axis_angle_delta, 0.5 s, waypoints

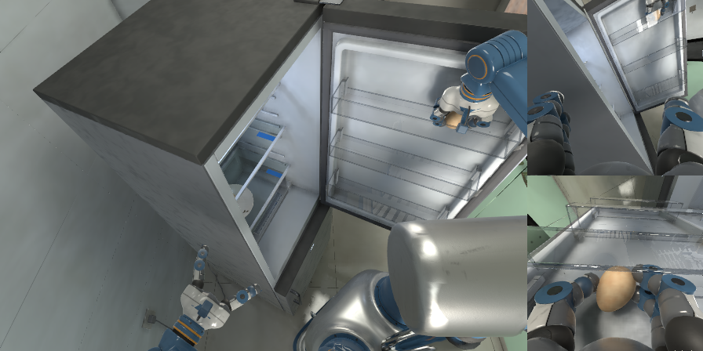R 207 -455 592, 9 -27 -96, 94 33 0, 36, tips 0 -30 115, 15 28 117, -15 30 117. L 327 202 533, 32 -94 -12, -89 -26 -36, 115, tips 0 72 116, 15 -71 117, -15 -71 117. Camera 71 181 1168, 51 -27 -82, -64 -75 -15

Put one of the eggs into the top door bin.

right position: 0.0 -0.2 -0.6; rotation: 0.97 0.26 -0.02 1.1; gripper: 2.1; thumb: 0.0 0.3 -0.1; index: -0.1 -0.2 -0.1; middle: 0.1 -0.3 -0.1
left position: 0.0 0.0 0.0
